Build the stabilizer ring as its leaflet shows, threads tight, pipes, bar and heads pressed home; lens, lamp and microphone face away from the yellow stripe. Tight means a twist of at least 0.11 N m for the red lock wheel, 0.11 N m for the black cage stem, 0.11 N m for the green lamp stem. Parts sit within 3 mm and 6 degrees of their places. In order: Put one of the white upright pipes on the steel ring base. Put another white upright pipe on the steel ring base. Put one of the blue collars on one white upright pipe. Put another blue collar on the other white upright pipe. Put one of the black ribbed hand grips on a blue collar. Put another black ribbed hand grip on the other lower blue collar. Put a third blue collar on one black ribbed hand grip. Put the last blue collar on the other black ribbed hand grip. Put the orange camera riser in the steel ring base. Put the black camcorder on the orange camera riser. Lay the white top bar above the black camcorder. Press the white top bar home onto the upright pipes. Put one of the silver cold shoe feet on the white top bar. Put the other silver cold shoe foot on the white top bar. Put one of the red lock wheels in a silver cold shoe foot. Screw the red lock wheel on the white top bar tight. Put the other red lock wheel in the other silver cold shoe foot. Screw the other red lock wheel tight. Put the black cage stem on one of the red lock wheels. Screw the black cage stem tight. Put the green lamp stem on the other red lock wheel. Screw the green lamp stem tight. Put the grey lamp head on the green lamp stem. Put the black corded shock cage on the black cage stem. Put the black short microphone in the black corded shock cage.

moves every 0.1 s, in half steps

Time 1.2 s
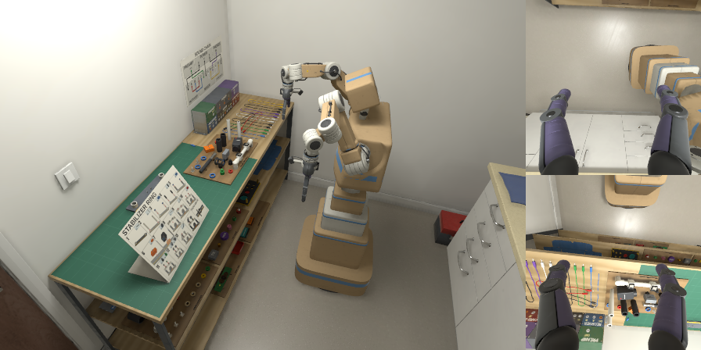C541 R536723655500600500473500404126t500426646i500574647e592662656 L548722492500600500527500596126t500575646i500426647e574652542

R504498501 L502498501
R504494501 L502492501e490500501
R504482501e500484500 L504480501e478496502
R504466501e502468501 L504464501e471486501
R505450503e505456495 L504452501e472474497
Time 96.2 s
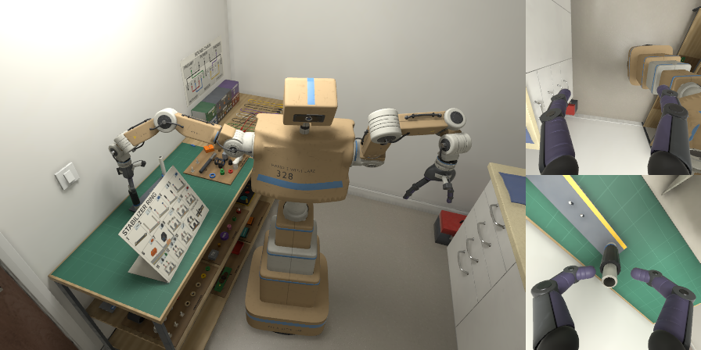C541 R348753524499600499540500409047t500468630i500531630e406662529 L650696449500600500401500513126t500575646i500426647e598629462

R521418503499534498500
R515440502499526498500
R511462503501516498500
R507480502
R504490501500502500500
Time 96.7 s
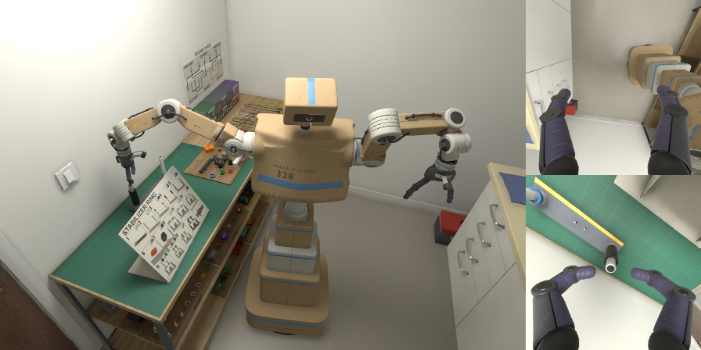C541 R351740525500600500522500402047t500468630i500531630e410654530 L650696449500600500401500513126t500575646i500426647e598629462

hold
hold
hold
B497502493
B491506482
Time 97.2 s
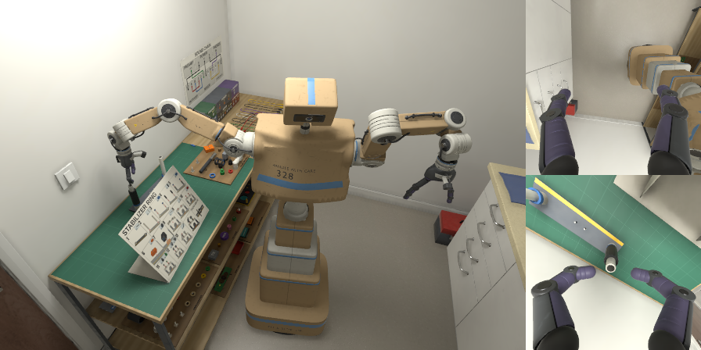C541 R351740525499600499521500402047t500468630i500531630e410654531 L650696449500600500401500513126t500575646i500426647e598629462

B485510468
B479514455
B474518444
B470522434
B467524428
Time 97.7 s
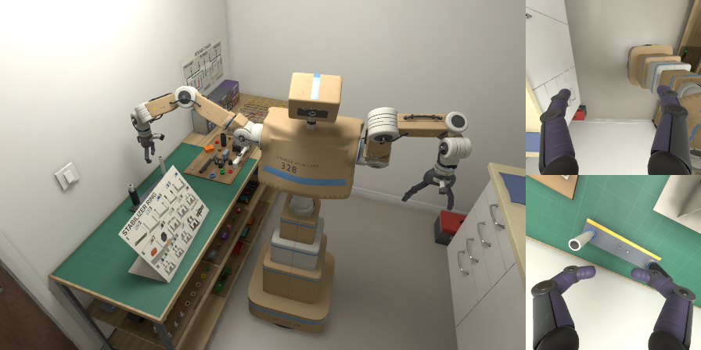C541 R365740569499600500504500400047t500468630i500532630e424653564 L646696442500600500405500530126t500575646i500426647e597629463

B465526423
B463527419
B464527421
B465526424
B467524428
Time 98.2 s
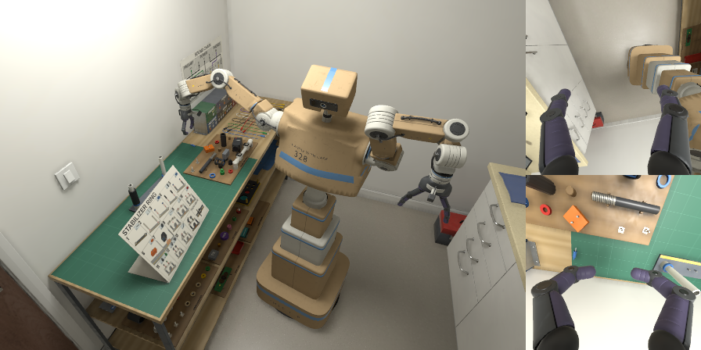C541 R403740631499600500477499403047t500468630i500532630e458654610 L638696432500600500416500555126t500575646i500426647e597629466

B471521437
B475518446
B480514457
B487509471
B494504486
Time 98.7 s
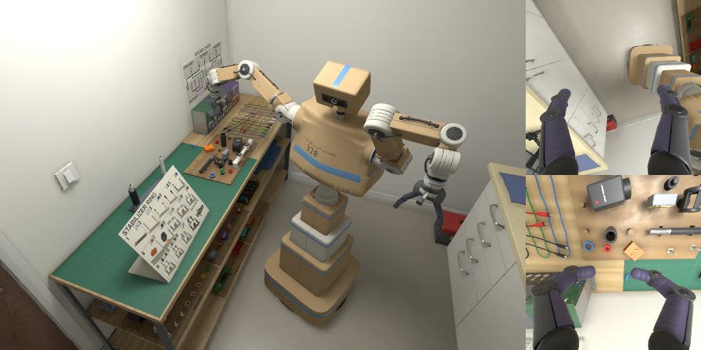C541 R435740665499600500460499408047t500468630i500532630e486654634 L632696427500600500427500569126t500575646i500426647e597629468

hold
hold
hold
hold
hold
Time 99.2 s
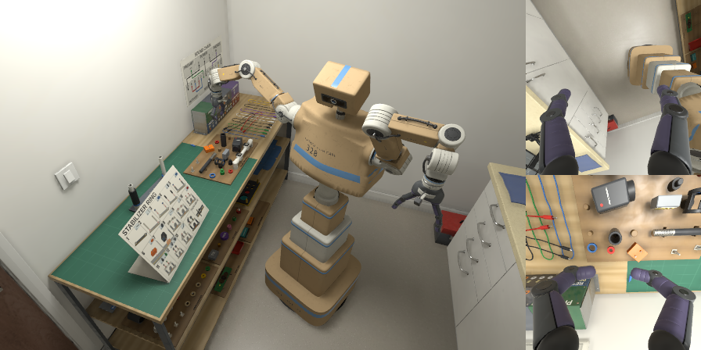C541 R436740666499600500459500409047t500468630i500532630e487654635 L630696426500600500428500569126t500575646i500426647e597629468

hold
hold
R505512497500508500500
R511530493500518500500
R516560490500532500500
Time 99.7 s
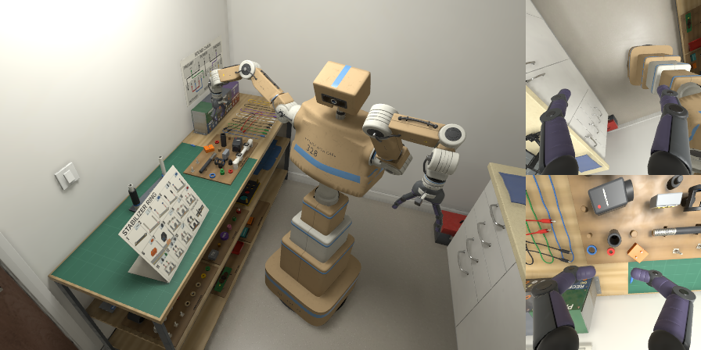C541 R437744665499600500454500411047t500468630i500532630e487655636 L631696426500600500428500569126t500575646i500426647e597629468

R519580487500542500500
R521586486499542498500
R517572487500534500500
R511552493500522500500
R505530497
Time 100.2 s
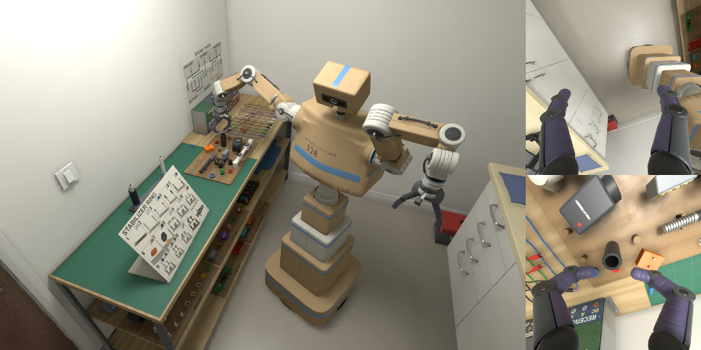C541 R440763662500600500429500430047t500468630i500532630e488665642 L631696426500600500428500569126t500575646i500426647e597629468

R504510499
R504502499
hold
hold
hold
R504510501
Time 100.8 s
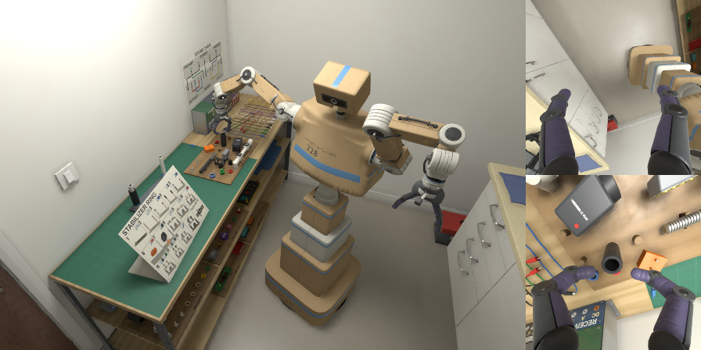C541 R440765662500600500429500430047t500468630i500532630e487667643 L631696426500600500428500569126t500575646i500426647e597629468

R504524501
R502532501
R502532499
R502526499
R504516499
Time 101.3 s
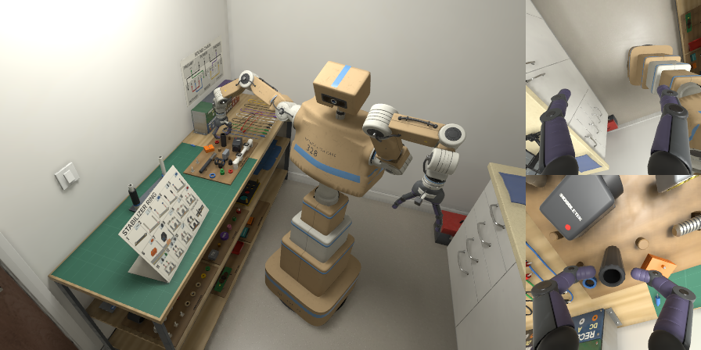C541 R440773662500600500429500430047t500468630i500532630e486672643 L631696426500600500428500569126t500575646i500426647e597629468

R504506501
hold
hold
Rt500504500i500495501
hold
Ri500495500
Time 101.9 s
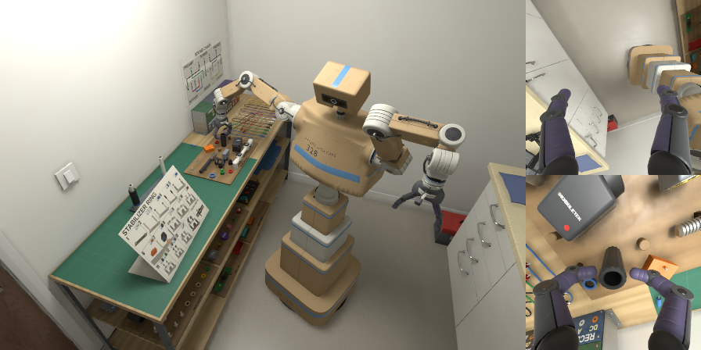C541 R440774662500600500429500430044t500470630i500530631e486672643 L631696426500600500428500569126t500575646i500426647e597629468

Rt500506500i500495500
Ri500495500
Ri500495500
Rt500500499i500495500
Ri500496498
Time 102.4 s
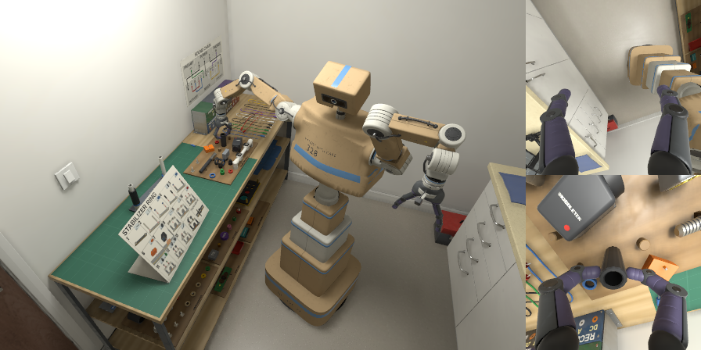C541 R440774662500600500429500430032t500475630i500523631e486672643 L631696426500600500428500569126t500575646i500426647e597629468

Rt500503498i500493496
Rt500507497i500490495
Ri500491496
Rt500508497i500490496
hold
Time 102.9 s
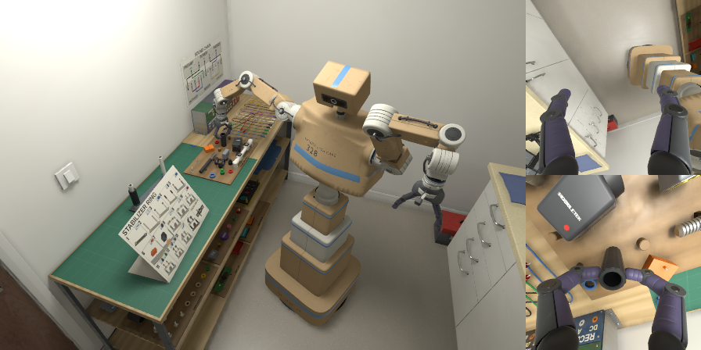C541 R440774662500600500429500430029t500476629i500521630e486672643 L631696426500600500428500569126t500575646i500426647e597629468

hold
R502482499i500489496
R502462501500498500500
R502430506500484500500
R501406512500464500500
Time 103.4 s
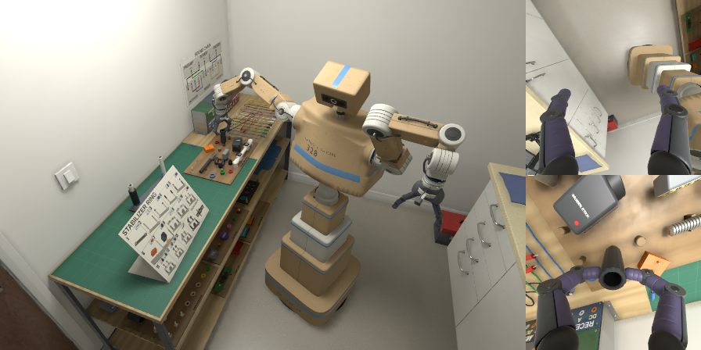C541 R440767663500600500432500427029t500476629i500521630e487668643 L631696426500600500428500569126t500575646i500426647e597629468

R498398523500434500500
R494402533500408500500
R493406537500396500500
R493406537500394500500
R493404537500394500500
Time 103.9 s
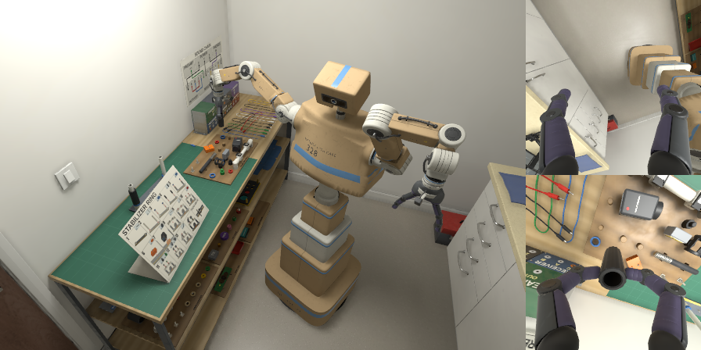C541 R438740671500600500511500401029t500476629i500521630e487655636 L631696426500600500428500569126t500575646i500426647e597629468

R493406537500396500500
R495414534500404500500
R497428530500418500500
R499448521500442500500
R502466514500462500500
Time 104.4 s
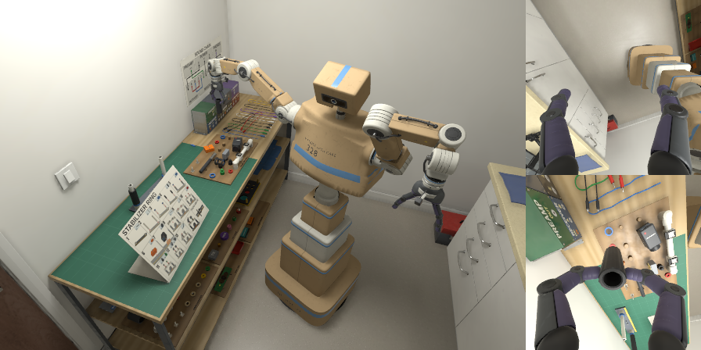C541 R436723678501600500571500430029t500476629i500521630e485653633 L631696426500600500428500569126t500575646i500426647e597629468

R502482508
R502492501501496502500
hold
hold
hold
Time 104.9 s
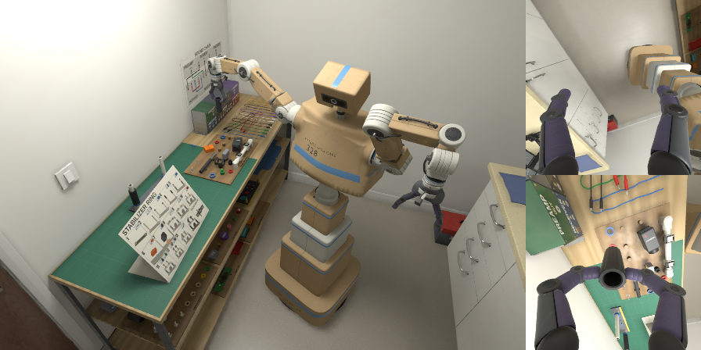C541 R436721679500600500576500436029t500476629i500521630e485653633 L631696426500600500428500569126t500575646i500426647e597629468

B505499508
B513496523
B522494539
B531492554
B537491563
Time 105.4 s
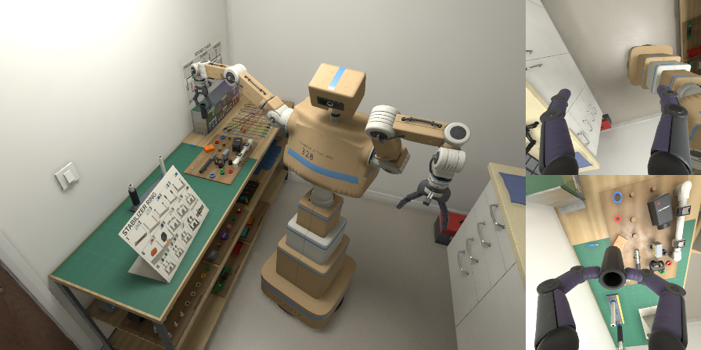C541 R411721654500600500584500445029t500476629i500521630e469654617 L636696427500600500420500560126t500575646i500426647e597629464

B541490570
B543490573
B542491571
B538492565
B531493554
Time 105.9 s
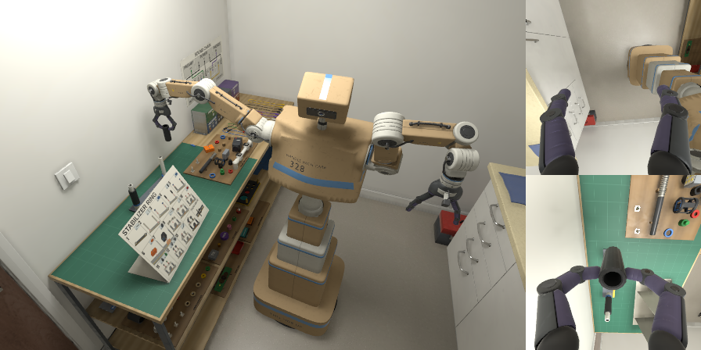C541 R373721594500600501594500467029t500476629i500521630e438653573 L647696429500600500408500539126t500575646i500426647e600629456

R506496507498500501500 B524494541
B514496524
hold
hold
hold
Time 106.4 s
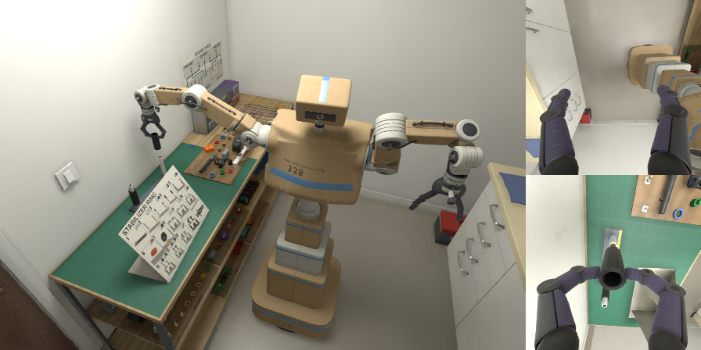C541 R367721580500600500596500473029t500476629i500521630e431654558 L649696431500600500406500533126t500575646i500426647e601629454

R503496497
hold
hold
hold
hold
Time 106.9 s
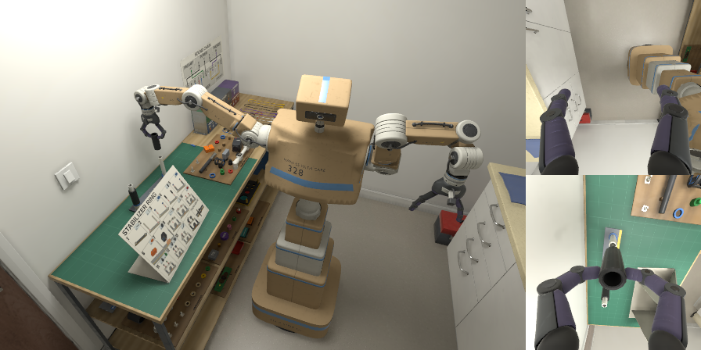C541 R367721580500600500596500473029t500476629i500521630e431654558 L649696431500600500406500533126t500575646i500426647e601629454

R505506503
R504518501
R505532503498500501500
R505538503
R505532503
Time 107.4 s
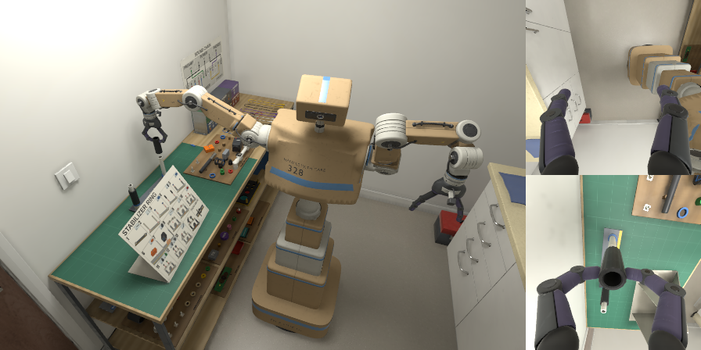C541 R367728580500600499596500473029t500476629i500521630e430655559 L649696431500600500406500533126t500575646i500426647e601629454

R505520503
R504506501
hold
hold
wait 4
R502496499
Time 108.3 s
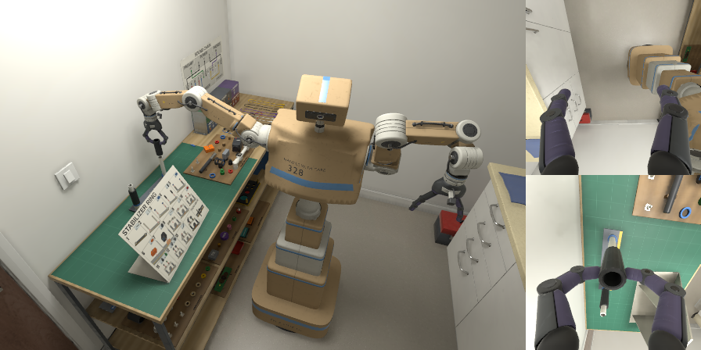C541 R367731580500600499596500473029t500476629i500521630e430656560 L649696431500600500406500533126t500575646i500426647e601629454

hold
hold
hold
R502508501
R501518504
R501522502
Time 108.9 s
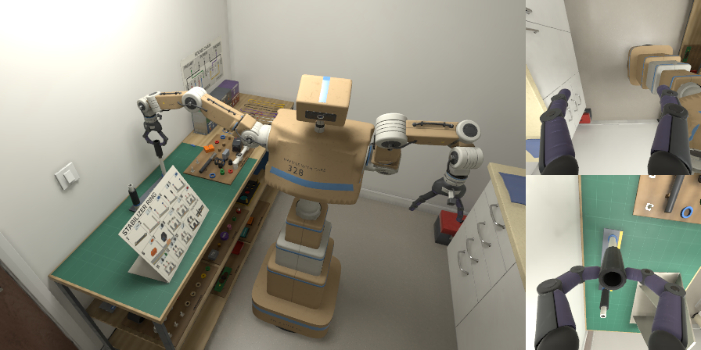C541 R367733580500600499596500473029t500476629i500521630e429657560 L649696431500600500406500533126t500575646i500426647e601629454

R502518501
R504516501
R504518501
R502532501
R502550501
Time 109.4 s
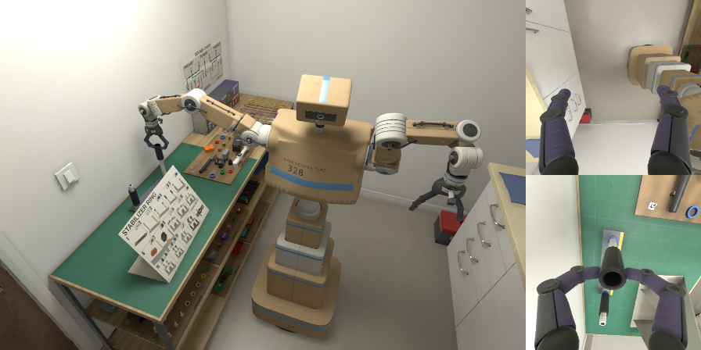C541 R367739580500600499596500473029t500476629i500521630e428660560 L649696431500600500406500533126t500575646i500426647e601629454

R502560501
R504564501
R504562501
R504562501
R502556499
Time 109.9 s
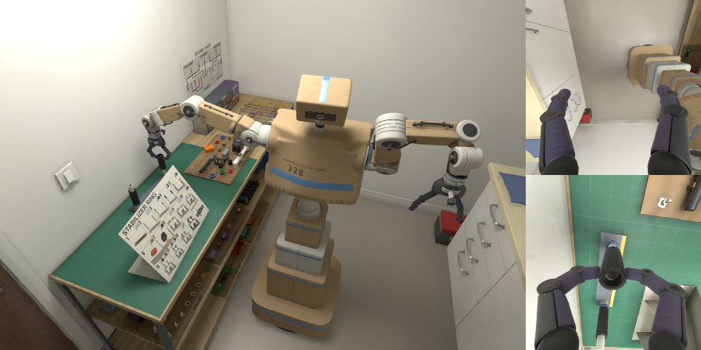C541 R367756580500600499596499473029t500476629i500521630e426669562 L649696431500600500406500533126t500575646i500426647e601629454

R502552499
R502536501
R502520501
hold
R502498501
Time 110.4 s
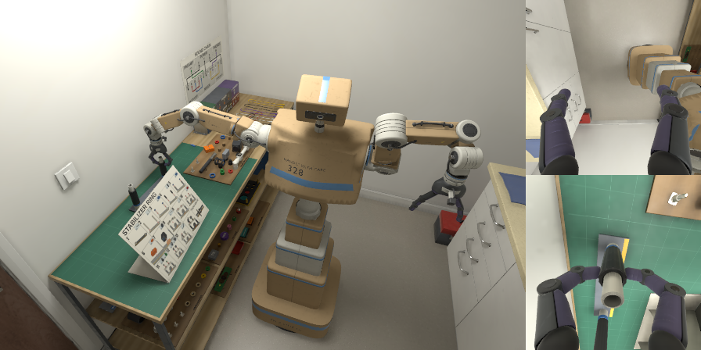C541 R367765580500600499596500473029t500476629i500521630e424675562 L649696431500600500406500533126t500575646i500426647e601629454

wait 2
Rt500505498i500492497
Rt500502499i500497499
Rt500499500i500501500
Rt500497500i500503500
Rt500495501i500505500
Rt500491502i500509500
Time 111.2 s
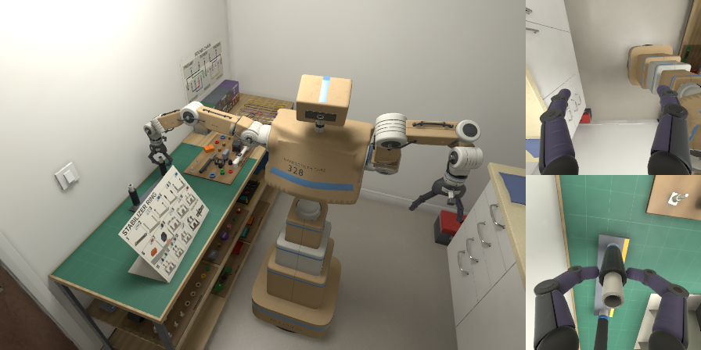C541 R367765580500600499596500473035t500473630i500524630e424675562 L649696431500600500406500533126t500575646i500426647e601629454

Rt500494500
Ri500505500
R504494501t500500499
R504478501t500501500
R502456501t500500501
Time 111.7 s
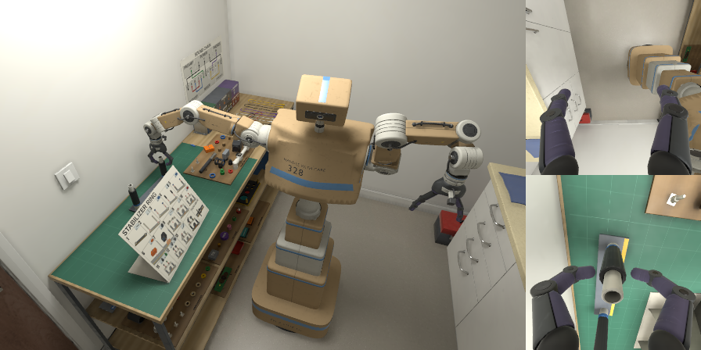C541 R366763580500600499596500473047t500468630i500532630e425674562 L649696431500600500406500533126t500575646i500426647e601629454

R502424501t500502501i500496499
R509398502500496500500t500500501i500500501
R530398505500474500500t500503500i500496499
R558424508500450500500t500499500i500500501
R583478509500426500500t500502500i500495499
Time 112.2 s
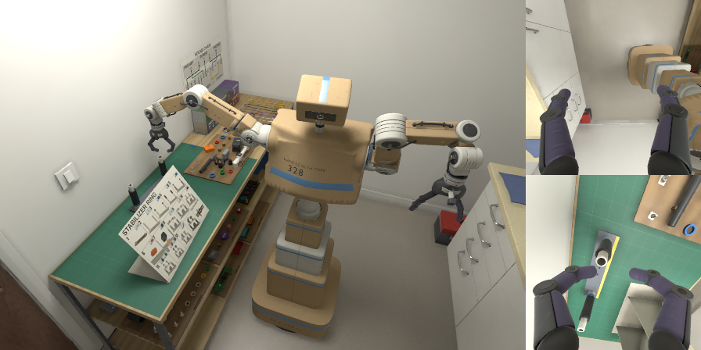C541 R372743581499600500600501490043t500469631i500529630e431655562 L649696431500600500406500533126t500575646i500426647e601629454

R598526512499410498500t500500499i500501501
R607554514499402498500
R607560514499402498500
R606558512500404500500i500502500
R608558511500402500500
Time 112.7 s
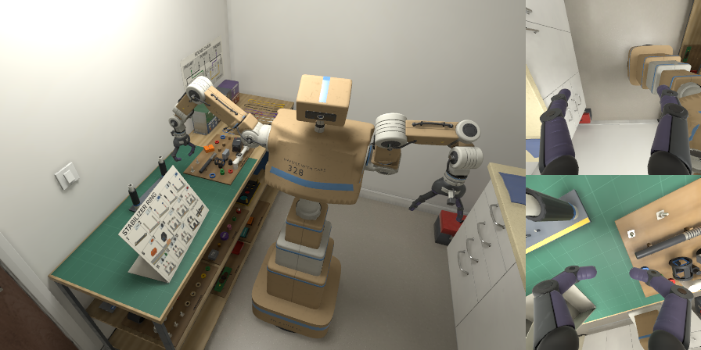C541 R401757584500600500567500574044t500469630i500530631e436646559 L649696431500600500406500533126t500575646i500426647e601629454

R606558512500402500500
R609560513498400501500
R607560514498402501500
R602562513500406500500
R577566509500428500500
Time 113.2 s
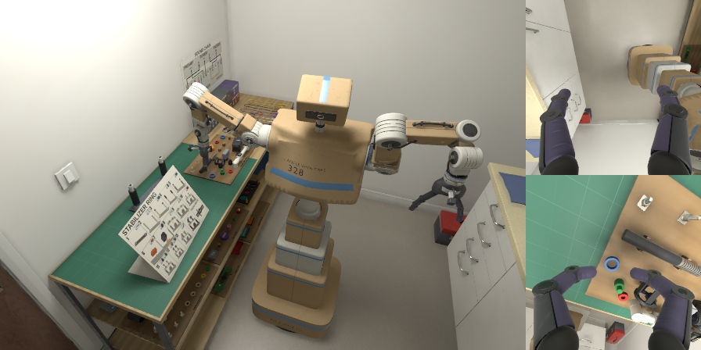C541 R427773587500600500489500599045t500469630i500531631e431653559 L649696431500600500406500533126t500575646i500426647e601629454

R547566506500456500500
R523556502500480500500
R508536500
R502514501
R502502501
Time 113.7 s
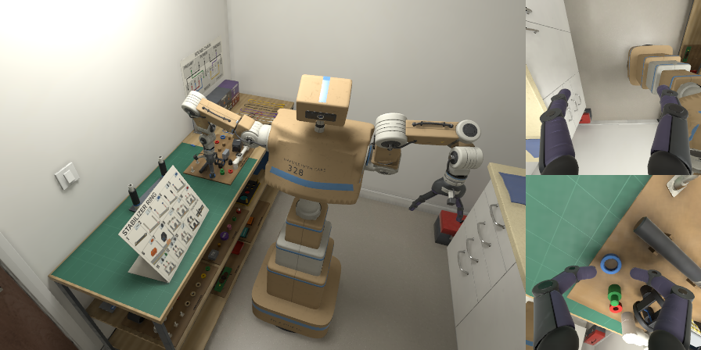C541 R431784587500600499475501597045t500469630i500531631e427664563 L649696431500600500406500533126t500575646i500426647e601629454

hold
hold
hold
R501498502500498500500
R502500501
R504512499500500500500
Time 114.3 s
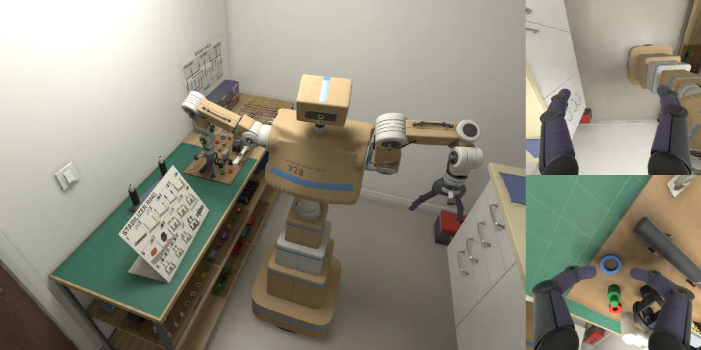C541 R431785587500600500475500597045t500469630i500531631e427664563 L649696431500600500406500533126t500575646i500426647e601629454

R503524497
R501524498
R502518499
R502508501
hold
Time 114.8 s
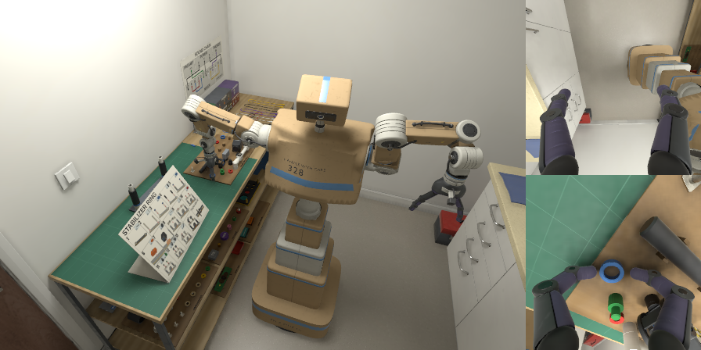C541 R431790587500600500475500597045t500469630i500531631e426669564 L649696431500600500406500533126t500575646i500426647e601629454

hold
Rt500507500i500495500
hold
Ri500495500
Rt500503500i500495500
Ri500495500
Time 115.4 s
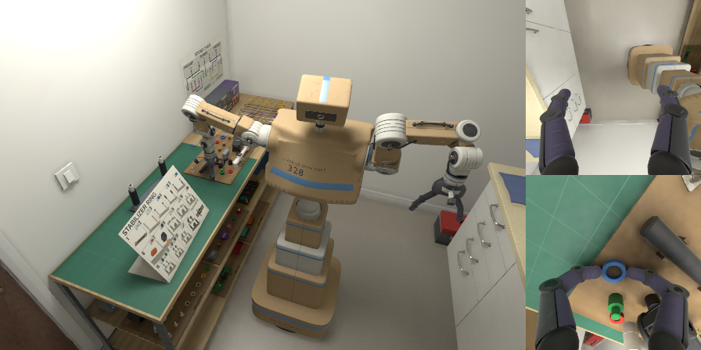C541 R431790587500600500475500597032t500476630i500525631e426669564 L649696431500600500406500533126t500575646i500426647e601629454

Ri500495500
Rt500498500i500498499
Rt500501499i500496498
hold
Rt500504498i500495498
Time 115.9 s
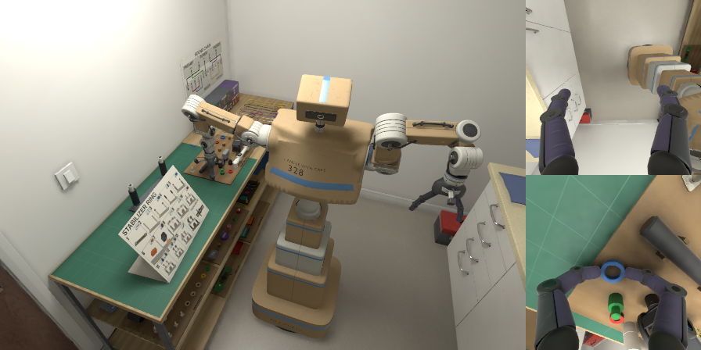C541 R431790587500600500475500597030t500475630i500522630e426669564 L649696431500600500406500533126t500575646i500426647e601629454

Rt500504499
hold
hold
R502482501
R500464500500502500500
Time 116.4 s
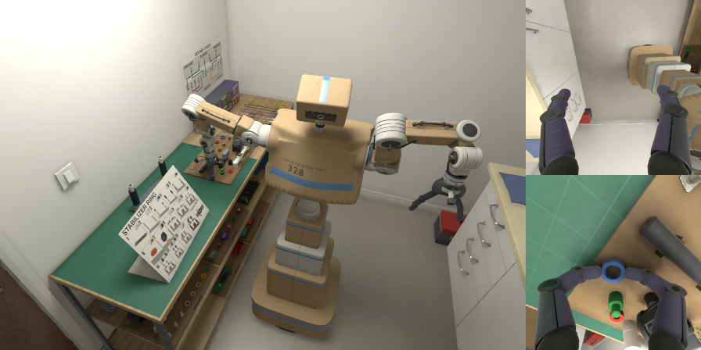C541 R431788587500600500475500597029t500476630i500522630e426668563 L649696431500600500406500533126t500575646i500426647e601629454

R489432497500508500500
R477408490500516500500
R456400481500526500500
R439406472500538500500
R428410469500544500500
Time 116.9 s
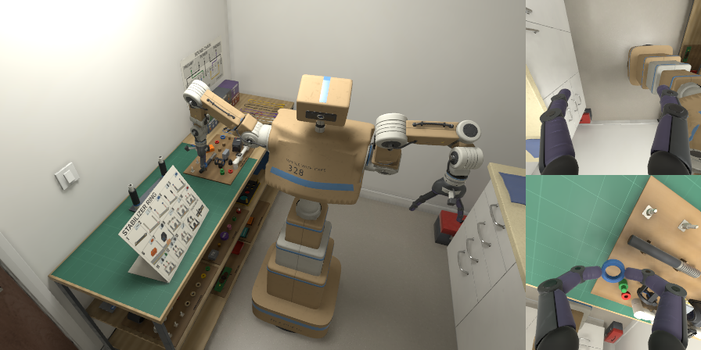C541 R420766582500600500498500600029t500476630i500522630e433649556 L649696431500600500406500533126t500575646i500426647e601629454

R424412468498548499500
R424414468498546499500
R428418469500546500500
R437426473500540500500
R446438477498534501500
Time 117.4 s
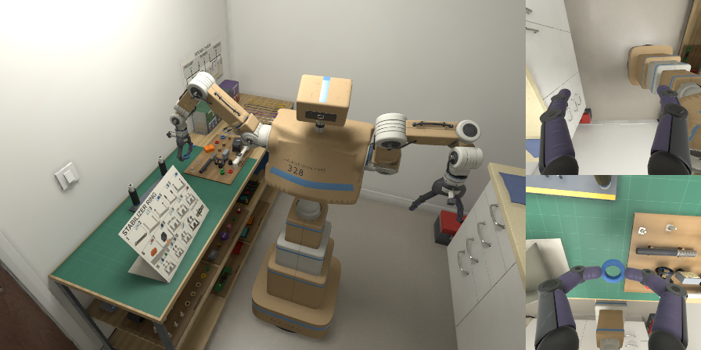C541 R402745574500600500536500593029t500476630i500522630e440637550 L649696431500600500406500533126t500575646i500426647e601629454

R463458485498524501500
R477472491500514500500
R493486496500506500500
hold
R502496501
hold
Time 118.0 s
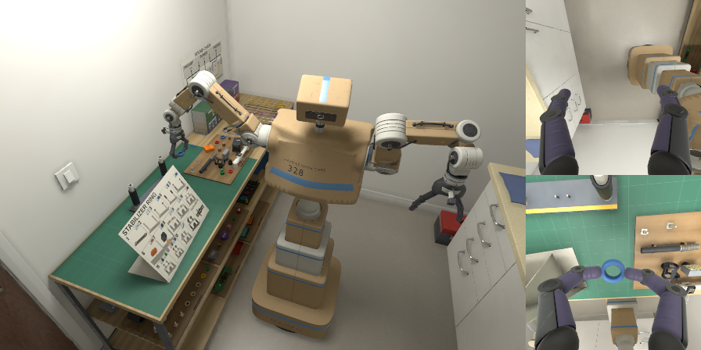C541 R397741572500600500545500589029t500476630i500522630e441636550 L649696431500600500406500533126t500575646i500426647e601629454

B500499502
B499494511
B496485528
B493475545
B492469554
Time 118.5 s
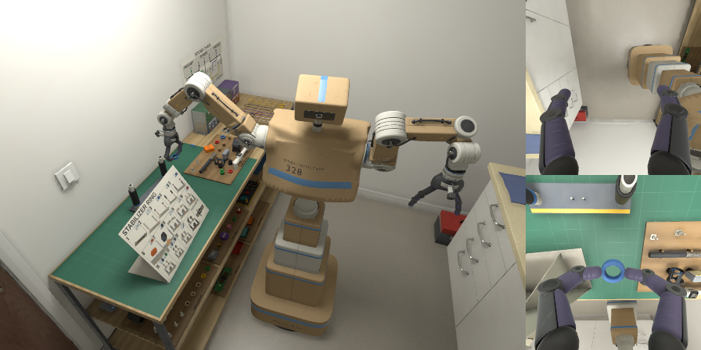C541 R389740563500600500538500593029t500476630i500522630e435636544 L651696440500600500403500526126t500575646i500426647e600629461

B492469555
B493475546
B495483531
hold
hold
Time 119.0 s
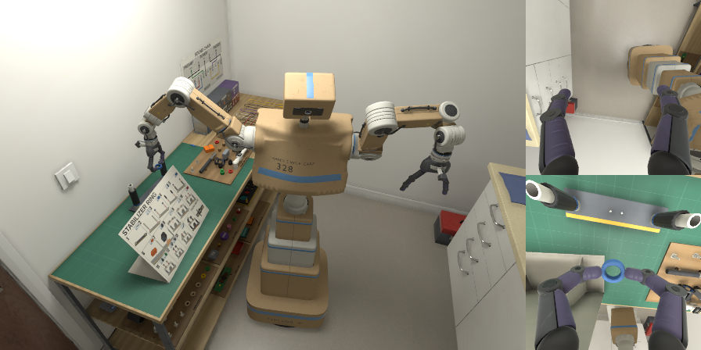C541 R375741546500600500525500597029t500476630i500522630e424636533 L651696459500600500401500513126t500575646i500426647e600629472

hold
hold
hold
R486500493498510501500
R472498478498522501500 L504500501
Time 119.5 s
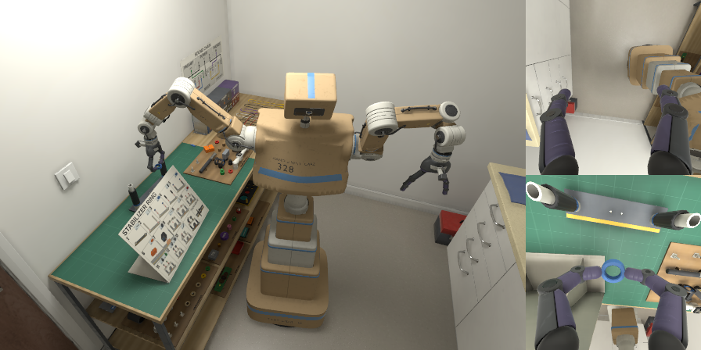C541 R374741545500600499527501596029t500476630i500522630e423637534 L651696459500600500401500513126t500575646i500426647e599629473

R446498460499538502500
R422500446497552503500
R407504437495562503500
R403504436495566505500
R415504444498558507500
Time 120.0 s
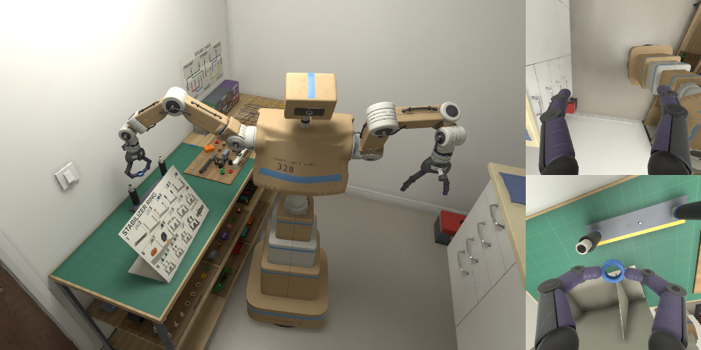C541 R354742531498600497567504574029t500476630i500522630e414648534 L651696459500600500401500513126t500575646i500426647e599629472

R432504454498546507500
R459510471499528504500
R485516489499514502500
R498512501
hold
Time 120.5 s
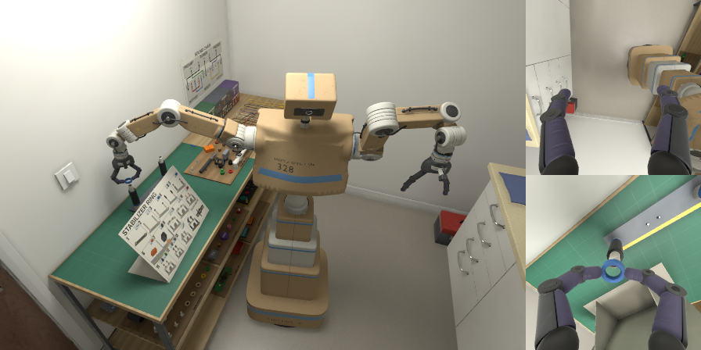C541 R344746525495600497583506556029t500476630i500522630e409658531 L651696459500600500401500513126t500575646i500426647e599629472

Rt500504498i500496500
hold
hold
R504506501
R504516501
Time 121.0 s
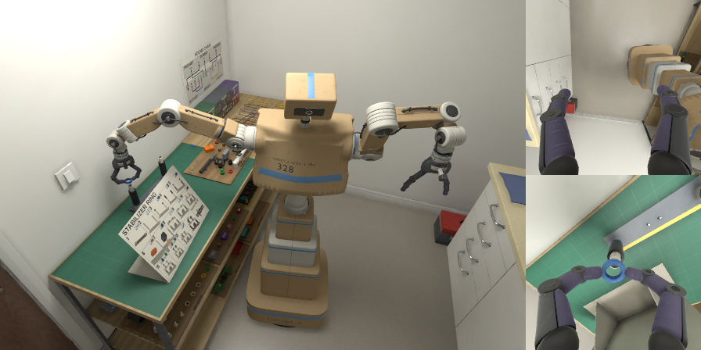C541 R344746525495600497582506556029t500477629i500523631e409658531 L651696459500600500401500513126t500575646i500426647e599629472

R504522501502500499500
R502522501
R502516501t500502499i500494497
R504512501
R504514501
